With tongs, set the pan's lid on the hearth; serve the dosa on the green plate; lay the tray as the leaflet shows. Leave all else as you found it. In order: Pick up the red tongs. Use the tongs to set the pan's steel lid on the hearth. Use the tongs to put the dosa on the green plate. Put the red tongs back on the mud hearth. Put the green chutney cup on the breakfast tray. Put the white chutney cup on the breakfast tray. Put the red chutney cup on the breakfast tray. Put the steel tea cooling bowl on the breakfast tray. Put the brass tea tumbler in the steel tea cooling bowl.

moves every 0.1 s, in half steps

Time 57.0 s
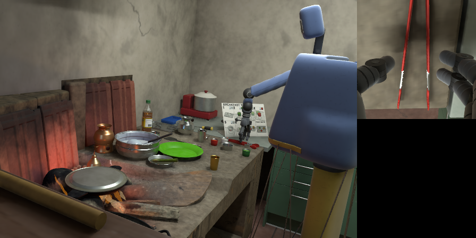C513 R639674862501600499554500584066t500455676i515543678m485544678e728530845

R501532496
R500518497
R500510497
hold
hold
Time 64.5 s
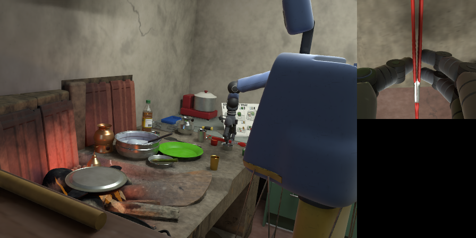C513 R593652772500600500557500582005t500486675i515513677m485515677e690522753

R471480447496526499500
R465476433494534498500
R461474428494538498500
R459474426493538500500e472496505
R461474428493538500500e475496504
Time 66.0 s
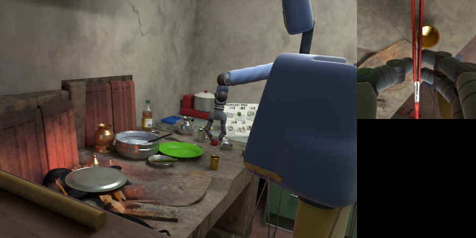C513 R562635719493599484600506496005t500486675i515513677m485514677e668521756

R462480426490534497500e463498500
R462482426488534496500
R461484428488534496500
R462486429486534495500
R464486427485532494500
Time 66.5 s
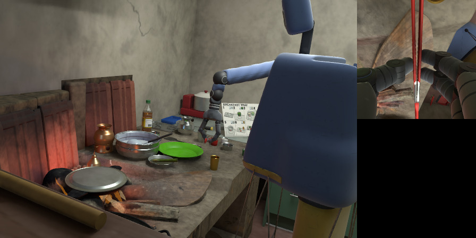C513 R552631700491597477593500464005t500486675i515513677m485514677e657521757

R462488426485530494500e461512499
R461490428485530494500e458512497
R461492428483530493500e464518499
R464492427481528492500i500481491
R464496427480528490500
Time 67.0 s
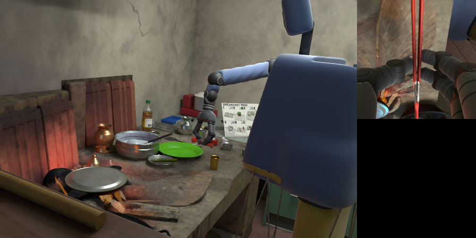C513 R541630681490593466580487441005t500486675i515513677m485514677e644525756

R462496429480528490500
R462500429479526492500
R462500429477526491500e474538499
R462502429475524490500
R462504429474524491500
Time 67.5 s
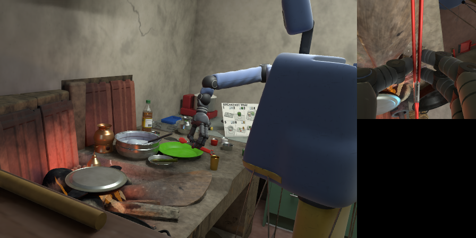C513 R531629662488586451561467428005t500486675i515513677m485514677e634534755

R465508428474524491500
R465508428473524490500
R464508430473522490500e483564493
R464512430470522491500e489566492
R464512427470522491500
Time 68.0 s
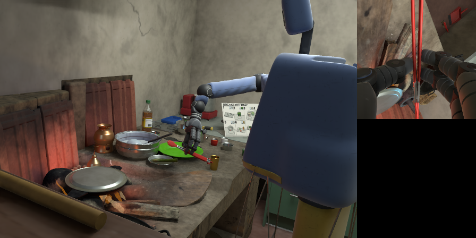C513 R521632643484573434541444428005t500486675i515513677m485514677e628550753

R465514428468522489500
R465514428467520491500
R465514428469520492500
R464514430470522491500e501586478
R464514427470522491500e500586476
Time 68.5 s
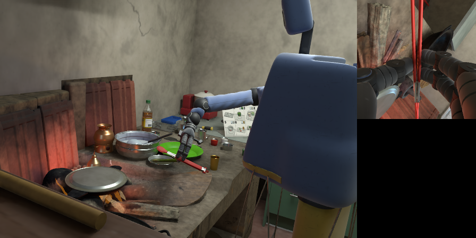C513 R511635625477555419522422441005t500486675i515513677m485514677e624571748

R465516426468522489500e503590472
R466518427468522489500
R465516428469522492500
R465514428469522492500
R466516427468522489500
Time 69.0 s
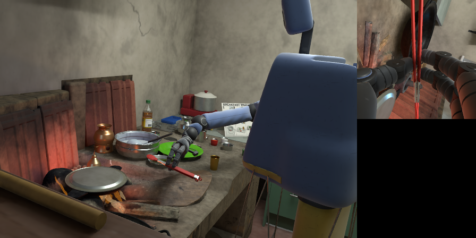C513 R501639606465533412505407463005t500486675i515513677m485514677e623596739

R465514426468524489500
R466516427470524491500e509598443
R468516425470522491500e508594437
R466516427470522491500e508596430
R465516426470522491500e511598422
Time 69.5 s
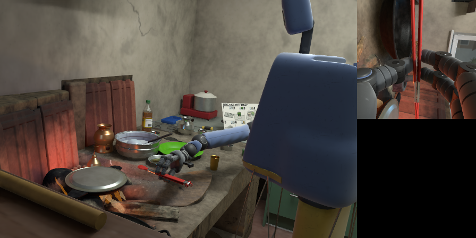C513 R492642588453515413491401488005t500486675i515513677m485514677e623621723

R464518427471522489500e509594418
R463518432473520490500e505586417
R455520443479518492500e496570423
R449522454483514496500e485554432
R442526468t500518492m500486495
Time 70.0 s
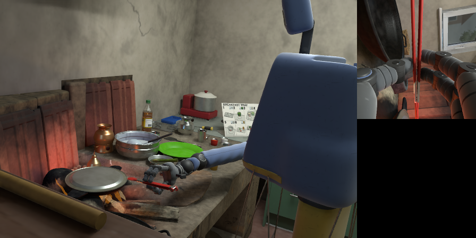C513 R479647571439498421483403515005t500486675i515513677m485514677e621640703

R438528480498504499500
R444520489500504500500
R460516491
R479508495
hold
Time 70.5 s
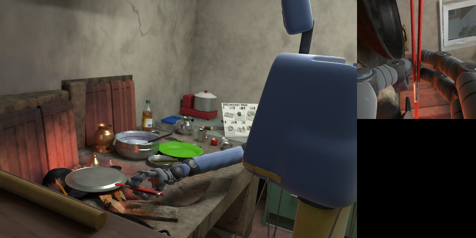C513 R467652568437497422483403517005t500485675i515513677m485514677e612643695

hold
R501500498
hold
hold
R500500497
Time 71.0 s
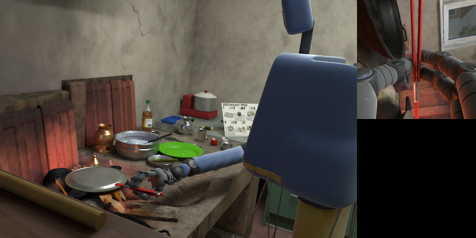C513 R467652569437497422483403517005t500485675i515513677m485514677e612643695

hold
R500500497
hold
hold
hold
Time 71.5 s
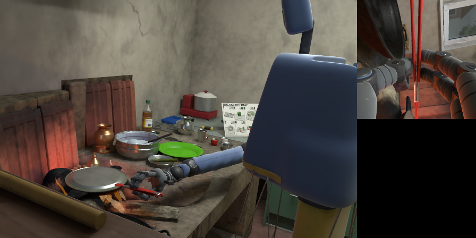C513 R467653569437497422483403517005t500485675i515513677m485514677e612643695

R492510511
R484524526502500501500
R478534531
R477536528
R476526523
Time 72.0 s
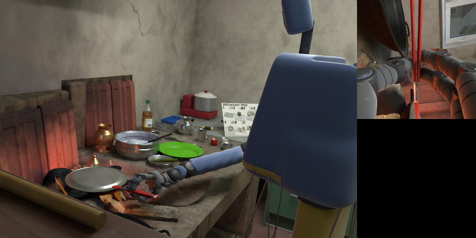C513 R463659575437497422483403517005t500485675i515512677m485514677e612643695

R476512520503502500500e485488504
R475502521e483486507
R474500523e484488506
R471500523e483490503
R471498523e480488503
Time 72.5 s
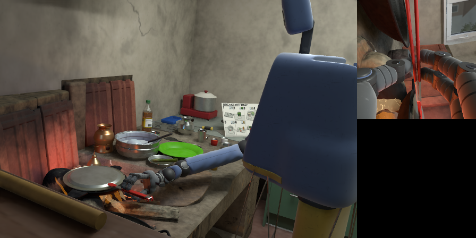C513 R456661581437498423484403516006t500485675i515512676m485515678e608640696

R472498522
R474498523
R474500523498500499500
R476500520t500519491i500483492m500485493
R496496502
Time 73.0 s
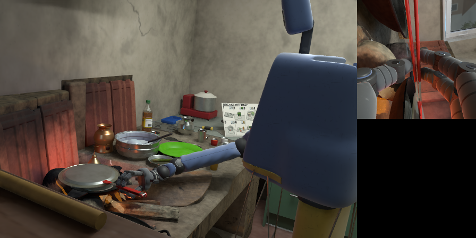C513 R449661588437498423484403516006t500485675i515512676m485515678e603637696

R516494484500500497500
R527492473498500496500
R528490471497500498500
R529492469497500498500
R527494473e514508500
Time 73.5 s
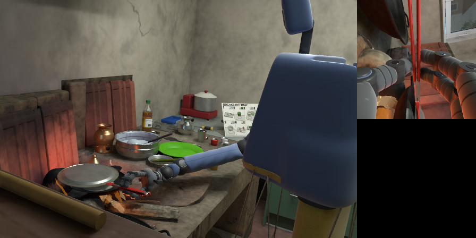C513 R455660582437498423481403518005t500485675i515512677m485514677e608640696

R516494482
hold
hold
hold
R492500494498500496500t500510496i500491496m500493497
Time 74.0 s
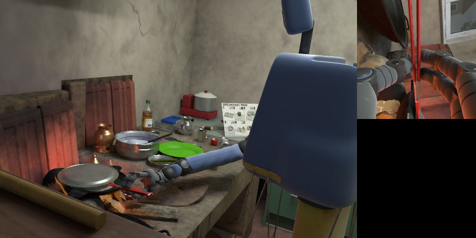C513 R457659580437498423481404518005t500485675i515512677m485514677e608640696

R485502494495500494500t500501500i500499500m500499500
R487502493t500499500i500501500m500501500
R495500497498500499500t500498500i500503500m500503500
Rt500499499
hold
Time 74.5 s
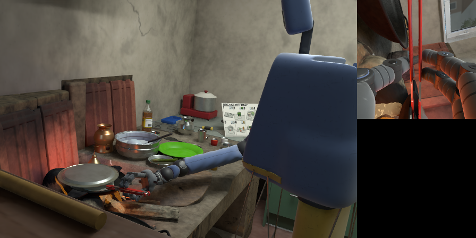C513 R455660580437497423478405521016t500479677i515516677m485519678e607641694

Rm500499499
Rt500501498i500501499m500500499
Rm500500499
Rm500500499
Rt500503499
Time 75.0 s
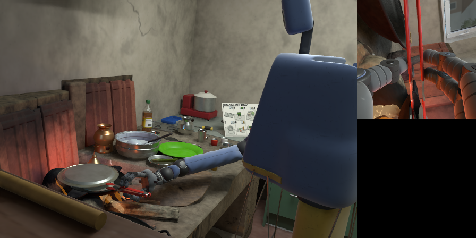C513 R455660580437497423479405521021t500477676i515518677m485522678e607641694

Rt500501499i500504500m500501499
Rt500499499i500505500m500502499
Rt500499500i500506501m500502500
Rt500499500i500503501
Rt500501500i500500501
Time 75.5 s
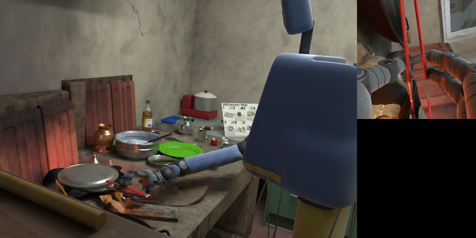C513 R455660580437497423479405521029t500474676i515524677m485527678e607641694

Rt500504499i500497500m500496499
Rt500508498i500494499m500494499
hold
R495502504m500493498
R489504509t500505499m500495499
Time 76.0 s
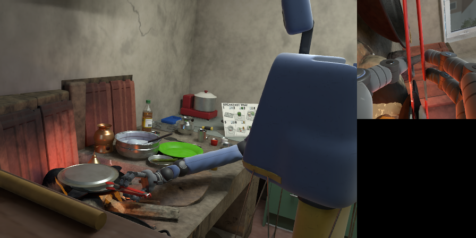C513 R454660580437497423478405521022t500477675i515520677m485524677e607641694

R483502513t500503500i500499500m500497500
R480500515502500501500t500501500i500501500m500498500
R477500518m500499500
R478500516502500501500t500501500i500502501
R489500509t500501500m500499500
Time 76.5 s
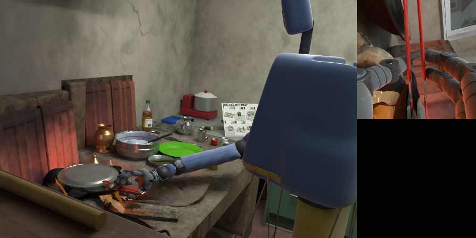C513 R449661585437497423479404520025t500476676i515521677m485525678e604639694

Rt500501500m500499500
Rt500501500
hold
Rm500498499
Rt500501499
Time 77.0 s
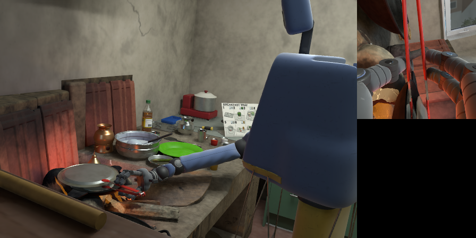C513 R449661586437497423479404520027t500475677i515522678m485526679e603639694

Rt500506498i500496499m500494498
R500498497t500515494i500490496m500487496
Rt500523491i500484494m500481494
Rt500522491i500485494m500483494
Rt500518492i500486495m500485495
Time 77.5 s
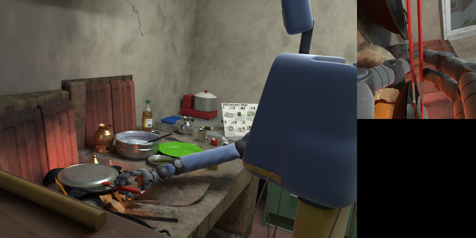C513 R449661585437497423479404520013t500482674i515516676m485519676e603639694

Rt500518492
hold
hold
hold
hold
